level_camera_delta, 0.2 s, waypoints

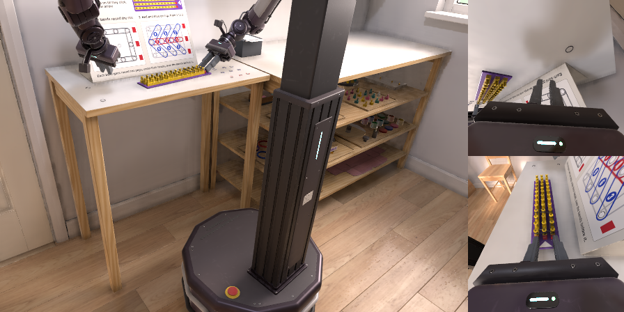R -86 397 1327, -58 58 -58, -71 -1 71, 27. L -389 360 1115, -6 74 67, -97 -19 13, 14. Base. Camera 1216, 3 51 86, 100 -7 0

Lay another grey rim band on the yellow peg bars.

R503511498502500497500 L456505478502487504500 B500500500
